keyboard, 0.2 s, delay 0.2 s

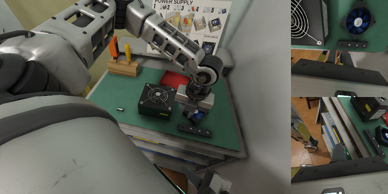R 142 477 53, -43 63 65, 45 -47 76, 0. L 157 393 236, 0 100 0, 91 0 -41, 21. Base. Head 44 51. Camera 506, 0 78 63, 100 0 0

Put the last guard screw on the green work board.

L> a19 r4 w11 e4
